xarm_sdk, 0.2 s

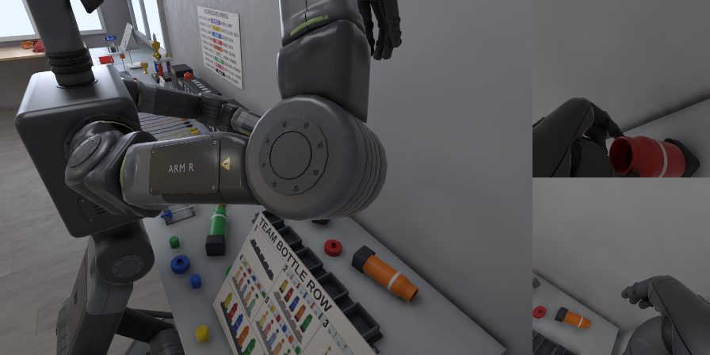R 367 -293 631, 0 0 -100, 100 0 0, 96, tips 15 -12 123, 21 106 124, 4 106 125, -13 107 122, -28 104 102. L 571 -11 152, 4 1 -100, -97 -25 -5, 24, tips 15 -18 125, 15 -70 125, 6 -44 64, -9 -40 57, -21 -40 52. Base. Camera 33 -664 732, 39 73 -56, 88 -48 -1
right.set_servo_cartesian([366.7, -293.0, 631.2, 180.0, -0.2, 90.1])
right.set_gripper_position(850)
right.move_thumb(14.9, -12.0, 123.1)
right.move_index(21.1, 105.6, 124.2)
right.move_middle(3.9, 106.3, 125.3)
right.move_ring(-12.5, 106.7, 121.6)
right.move_little(-28.2, 104.4, 102.2)
left.set_servo_cartesian([571.1, -10.8, 151.6, -177.4, 0.2, -75.5])
left.set_gripper_position(214)
left.move_thumb(14.9, -17.9, 124.5)
left.move_index(14.9, -70.4, 125.3)
left.move_middle(6.3, -43.8, 64.3)
left.move_ring(-9.5, -40.5, 57.4)
left.move_little(-21.3, -39.9, 51.9)
base.move(0.0, 0.0, 0.0)

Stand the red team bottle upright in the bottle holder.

right.set_servo_cartesian([366.6, -293.0, 631.0, 180.0, -0.2, 90.1])
left.set_servo_cartesian([579.5, -29.0, 164.8, -179.2, 0.2, -77.4])
left.set_gripper_position(81)
left.move_thumb(15.9, -32.1, 122.4)
left.move_index(17.1, -57.5, 122.4)
left.move_middle(6.3, -44.8, 62.8)
left.move_ring(-10.5, -41.4, 56.5)
left.move_little(-20.9, -39.8, 51.9)
base.move(0.1, 0.0, 0.0)
